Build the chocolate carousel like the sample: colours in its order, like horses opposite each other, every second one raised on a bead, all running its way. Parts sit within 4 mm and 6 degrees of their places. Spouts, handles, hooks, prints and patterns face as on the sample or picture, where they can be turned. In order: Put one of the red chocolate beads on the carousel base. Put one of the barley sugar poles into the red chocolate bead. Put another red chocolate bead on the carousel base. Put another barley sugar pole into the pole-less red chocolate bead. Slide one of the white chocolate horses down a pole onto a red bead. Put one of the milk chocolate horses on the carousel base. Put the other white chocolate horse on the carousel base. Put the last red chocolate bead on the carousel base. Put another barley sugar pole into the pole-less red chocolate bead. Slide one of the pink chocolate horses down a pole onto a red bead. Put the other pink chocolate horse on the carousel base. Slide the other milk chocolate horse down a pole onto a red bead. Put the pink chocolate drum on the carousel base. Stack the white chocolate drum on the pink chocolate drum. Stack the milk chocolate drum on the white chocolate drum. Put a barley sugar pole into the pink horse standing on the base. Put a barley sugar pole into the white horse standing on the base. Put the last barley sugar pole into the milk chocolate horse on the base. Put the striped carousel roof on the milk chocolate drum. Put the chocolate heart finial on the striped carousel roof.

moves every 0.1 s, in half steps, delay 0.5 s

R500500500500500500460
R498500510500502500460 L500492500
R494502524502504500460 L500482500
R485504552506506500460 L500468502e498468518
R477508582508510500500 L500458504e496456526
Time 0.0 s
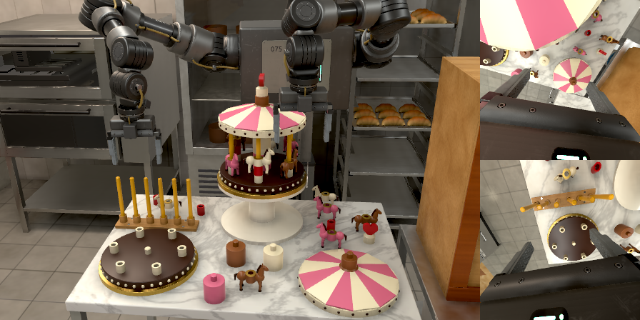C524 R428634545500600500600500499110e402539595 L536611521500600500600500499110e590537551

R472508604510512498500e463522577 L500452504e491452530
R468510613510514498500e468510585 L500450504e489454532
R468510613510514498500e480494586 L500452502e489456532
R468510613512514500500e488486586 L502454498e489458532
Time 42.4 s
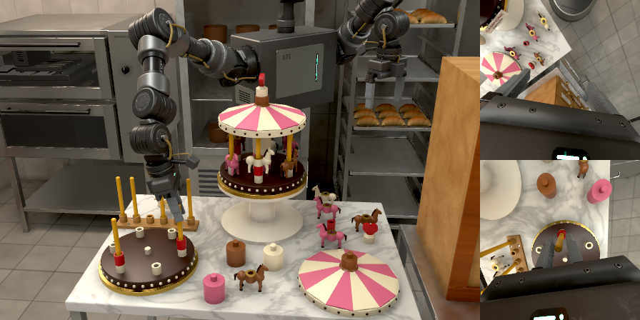C524 R460656508526597500499500400024e443550565 L602605575500600500583500556110e618532637

R507416556500496494500
R511448582500494492500
R512482600502492492500
R508510610502492490500
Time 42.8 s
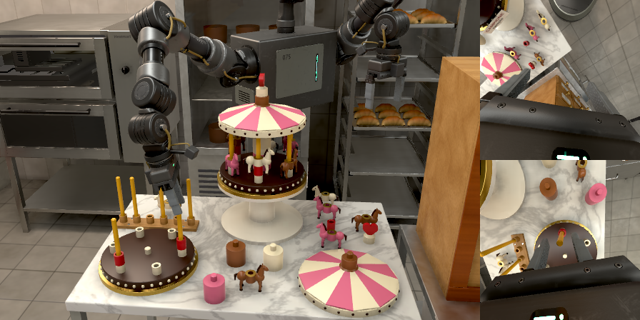C524 R460647508526597500499500400044e444546567 L601605575500600500583500556110e618532637

R504524610502492490500
R496530610502492490500
R484530606500492490500
R472528604500492490500
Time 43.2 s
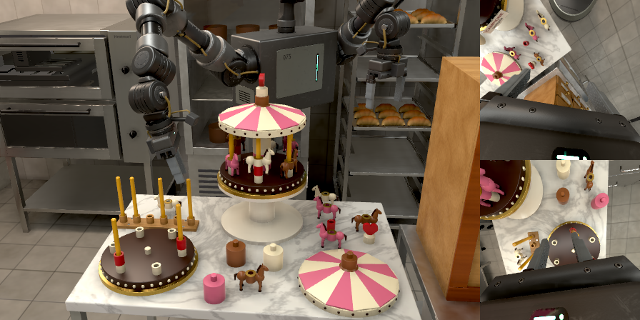C524 R462633521529596500502499400044e440533579 L602605575500600500583500556110e618532637

R460528601502492490500
R448530595502492490500
R442536589502492490500
R447548579502492492500
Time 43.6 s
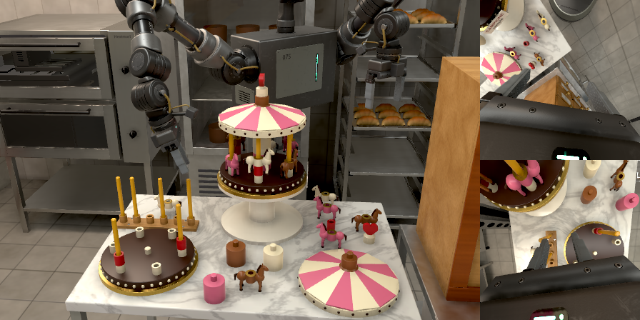C524 R461637543536593503508500400044e430531593 L601605575500600500583500556110e618532637

R451564571502494494500
R463582551502496496500
R475590534
R488584518502498500500
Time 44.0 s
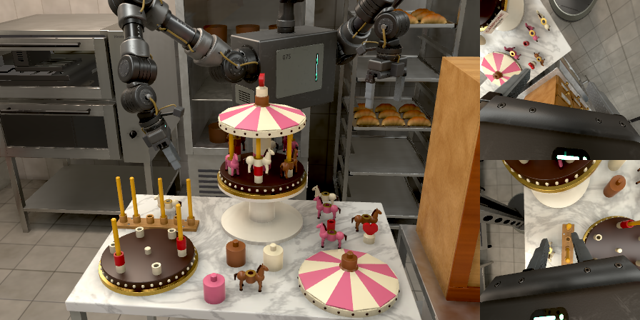C524 R452643563542590505513499401044e422531605 L602605575500600500583500556110e618532637

R496568506
R500546500
R502528502
R500512502
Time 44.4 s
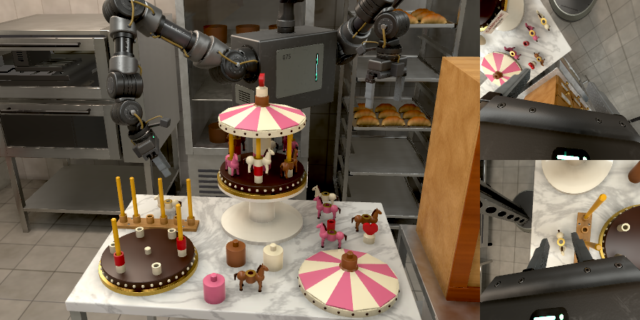C524 R443657575546588507517500401044e416538607 L602605576500600500583500556110e618532637

hold
hold
hold
R500514498
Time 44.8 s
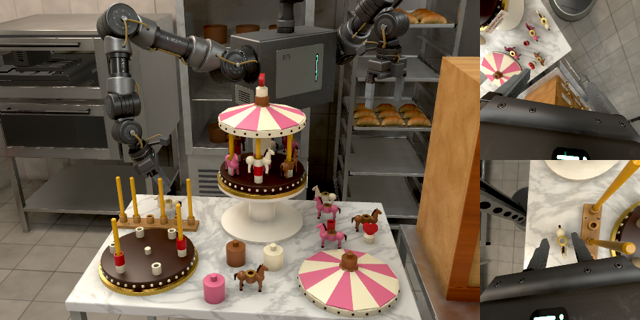C524 R442670576546588509517501401044e412549601 L601605575500600500583500556110e618532637

R500530498498500498500
R500550500
R498560500
R500554500
R500536500
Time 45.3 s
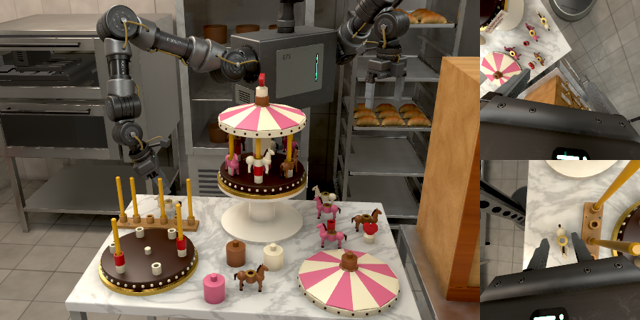C524 R442671577546588508517500401044e412550600 L601605575500600500583500556110e618532637

hold
R502504502
hold
R500500502500500500479
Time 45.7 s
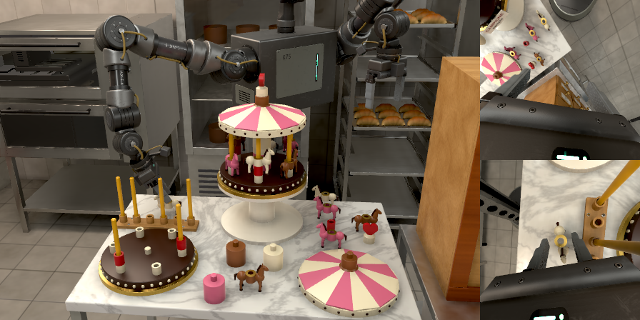C524 R441680576547588508517500401044e410558597 L602605575500600500583500556110e618532637

hold
hold
hold
hold
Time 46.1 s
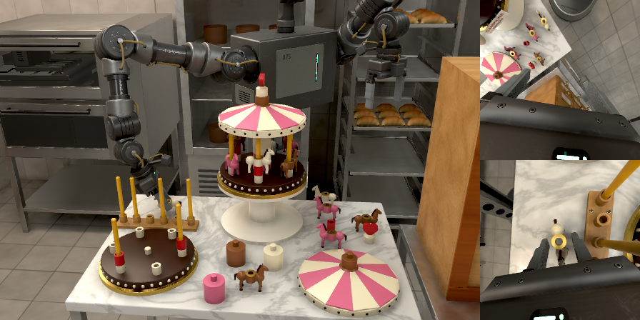C524 R441685576547588508517499401044e409562595 L601605575500600500583500556110e618532637

hold
R500498500500500500497
hold
hold
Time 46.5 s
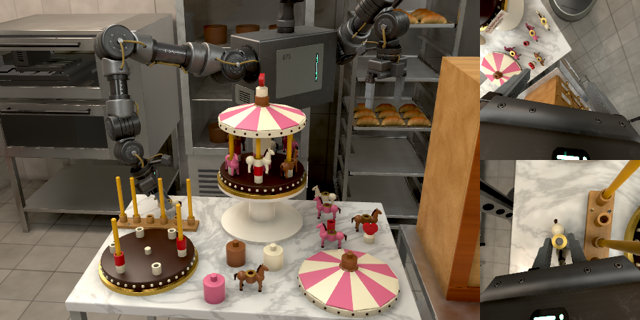C524 R441685576547588508517500401025e409562595 L601605575500600500583500556110e618532637

hold
R502484500
R502462500
R500428500
R500402502
R502386502502500500500
R502382500502502500500
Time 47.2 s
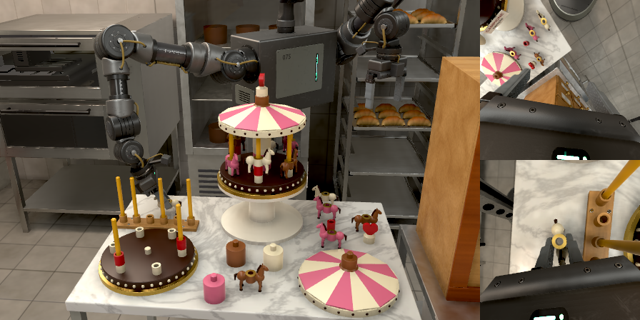C524 R441685576547588508517500401025e409562595 L601605575500600500583500556110e618532637

R504382490500506500500
R506388480500514500500
R511412466500526500500
R513438454500536498500
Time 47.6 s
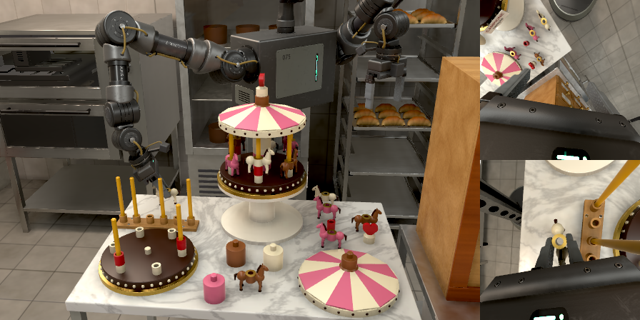C524 R441672576547588508517499401025e411551600 L601605575500600500583500556110e618532637

R515466446500540498500
R513482442500542498500
R515492444500542500500
R515494444500540500500
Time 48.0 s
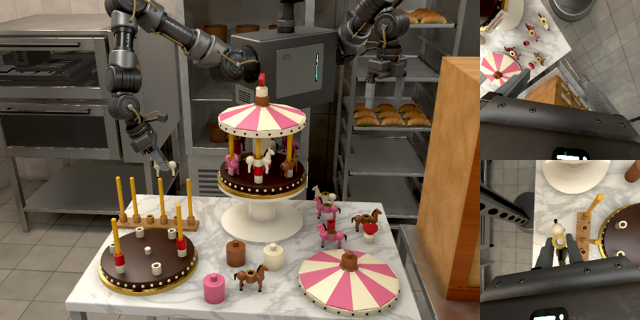C524 R442648574546588506512500401025e418533611 L602605575500600500583500556110e618532637

R515492446500540500500
R513490446498540500500
R513492446498542500500
R513492448500542500500
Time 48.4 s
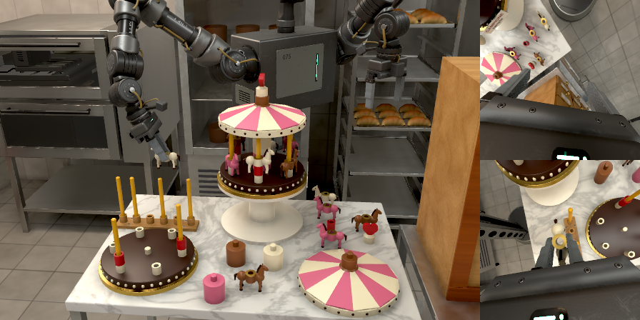C524 R445639564547588493485500401025e418530617 L602605575500600500583500556110e618532637

R513492448500540500500
R513492446500540500500
R513492446498540500500
R511492448498542500500
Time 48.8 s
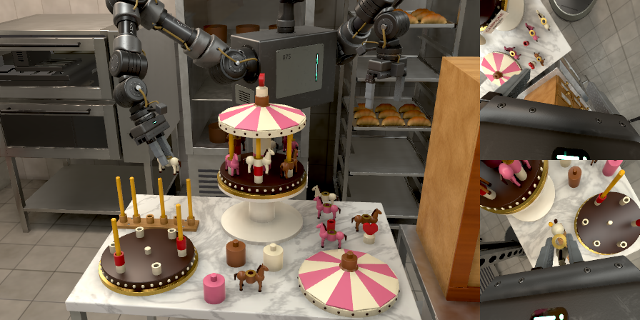C524 R448638553543588481458500409025e417532616 L602605575500600500583500556110e618532637

R511492450500542500500
R511492450500540500500
R513492448500540500500
R511492448500540500500
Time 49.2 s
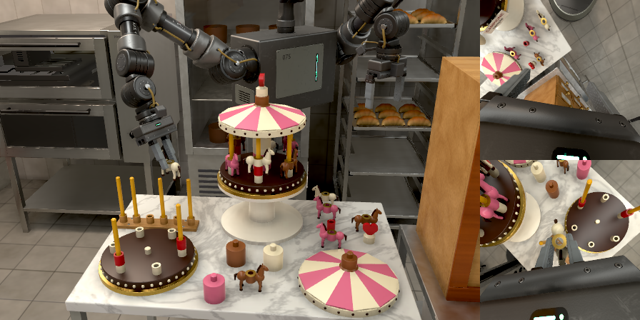C524 R451636542536588469434501425025e417534613 L601605575500600500583500556110e618532637

R511492448500542500500
R511492450500542502500
R511492450500540502500
R511492450498540500500e545490447
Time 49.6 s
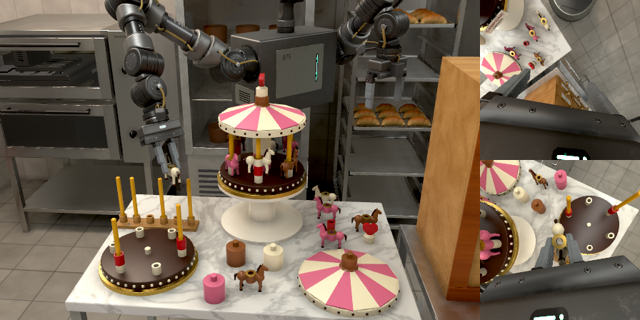C524 R453635532525588460415501447025e419534606 L601605575500600500583500556110e618532637

R511502452498540500500
R509514454500538500500
R509532464500532500500
R506544474500522500500
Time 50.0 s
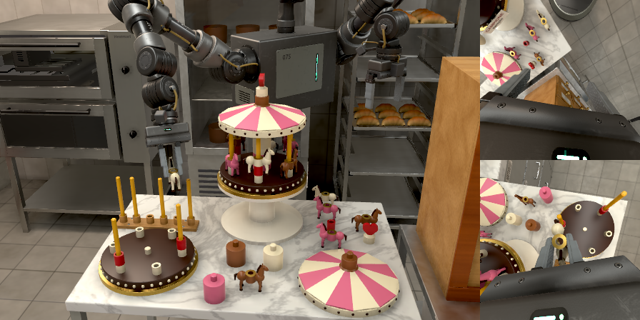C524 R456634521513588455404500474025e425533597 L601605575500600500583500556110e618532637

R502542486498512500500
R500530496
R500514502
hold
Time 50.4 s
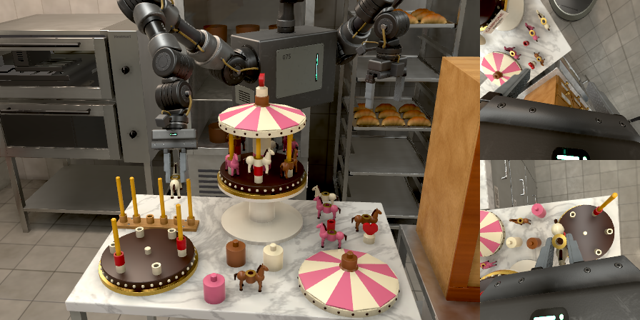C524 R458634512500588453400500501025e434533586 L602605575500600500583500556110e618532637

hold
hold
hold
R500508500
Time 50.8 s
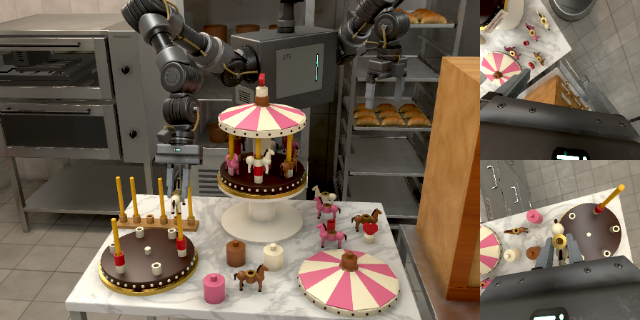C524 R459642508494588453401500512025e437538578 L602605575500600500583500556110e618532637

R500518502
R500532502
R500546500
R500566500
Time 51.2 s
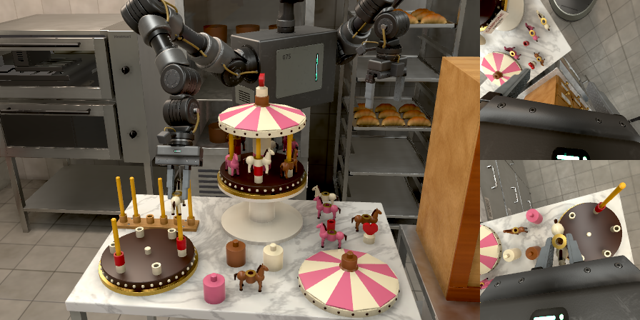C524 R459643508495588453401500512025e437538578 L602605575500600500583500556110e618532637

R500580500
R500584500e499558464
R500576500
R500556502
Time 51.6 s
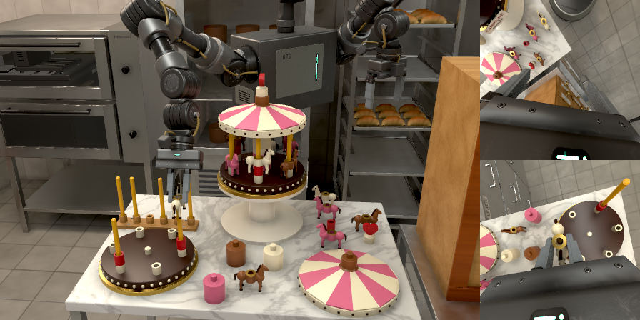C524 R459646508495588453401500512025e437540576 L601605575500600500583500556110e618532637

R500534502
R500514502
hold
hold
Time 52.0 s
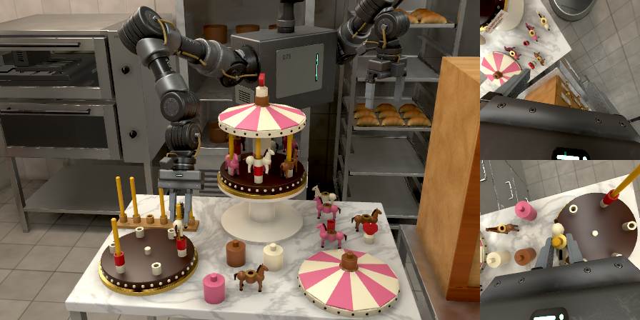C524 R459661508495588453401500512025e436551569 L601605575500600500583500556110e618532637

hold
hold
R502500500500500500513
hold
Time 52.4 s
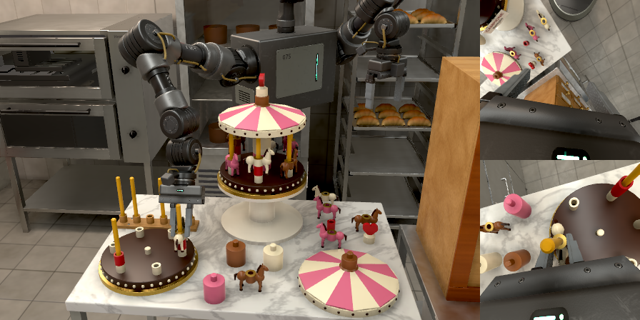C524 R459670508494588453401500512025e436558566 L602605575500600500583500556110e618532637

hold
R500498500
hold
hold
